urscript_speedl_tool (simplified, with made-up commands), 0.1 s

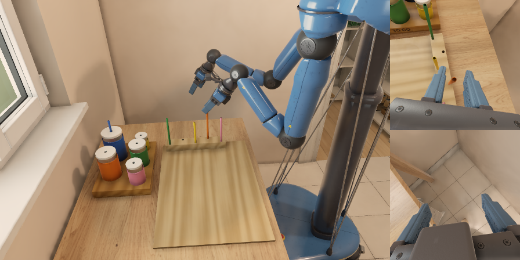R -31 703 1488, -45 87 18, 47 6 88, 94. L 20 629 1126, -59 78 20, 31 0 95, 34. Base. Camera 1587, -3 55 83, 100 5 0

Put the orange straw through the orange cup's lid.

right: speedl(in_tool([0.000, 0.000, 0.000, 0.00, 0.00, 0.00]), a=5)
right: rq_move(0)
left: speedl(in_tool([-0.025, 0.002, 0.018, 0.00, 0.00, 0.00]), a=5)
left: rq_move(255)
set_base([0.000, 0.000, 0.00])
